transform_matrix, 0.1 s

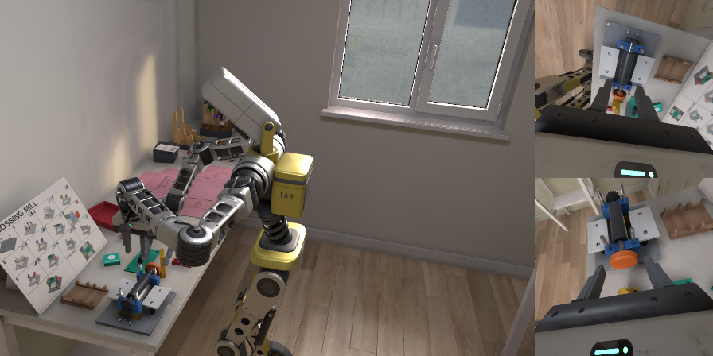R 339 233 97, 0 76 -65, 100 0 -1, 68. L 330 370 229, 0 -2 -100, 100 0 0, 40. Base. Camera -282 1430 1072, 19 -88 -44, -97 -24 6
right matrix: 0.008 1.000 -0.001 0.339 0.647 -0.005 0.763 0.233 0.763 -0.007 -0.647 0.097; gripper: 0.068
left matrix: -0.002 1.000 -0.002 0.330 1.000 0.002 -0.016 0.370 -0.016 -0.002 -1.000 0.229; gripper: 0.040
base: 0.000 0.000 0.000

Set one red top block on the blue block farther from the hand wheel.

right matrix: 0.021 1.000 0.012 0.337 0.661 -0.023 0.750 0.195 0.750 -0.008 -0.661 0.114; gripper: 0.090
left matrix: -0.002 1.000 -0.002 0.330 1.000 0.002 -0.015 0.370 -0.015 -0.002 -1.000 0.229
